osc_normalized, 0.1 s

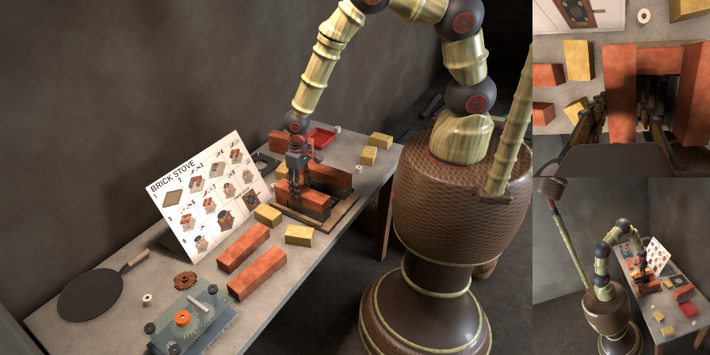R 518 35 108, -2 1 -100, -45 -90 0, 54. Base. Camera 356 1072 949, 21 -78 -59, -98 -20 -9

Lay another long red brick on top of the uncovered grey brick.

[0.000, 0.000, 0.000, 0.000, 0.000, 0.000, 0.39, 0.000, 0.000, 0.000]
